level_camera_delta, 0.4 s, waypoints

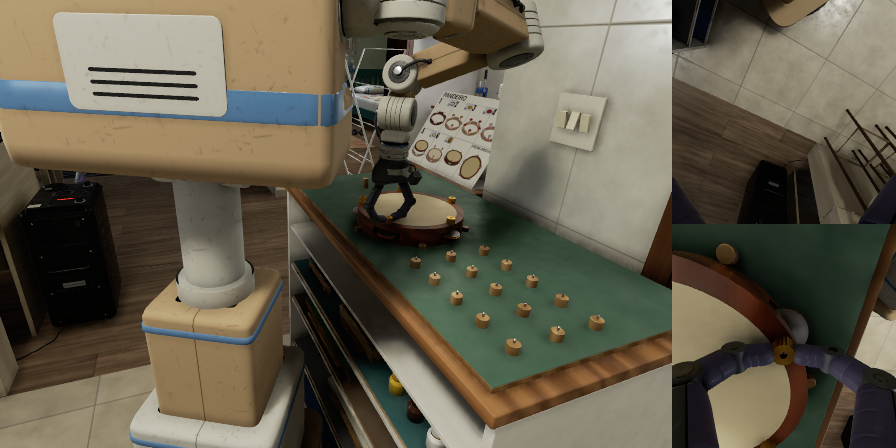R 126 353 834, 0 100 0, -90 0 -43, 11, tips 0 -14 129, 0 13 130. L -468 286 904, 0 100 0, -62 0 -79, 126, tips 0 101 126, 0 -101 129. Base. Camera 1290, 1 40 92, 100 -3 0

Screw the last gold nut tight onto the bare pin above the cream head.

R501500500500605500489t500517489i500474481 L500500500500500500500t500500500i500500499
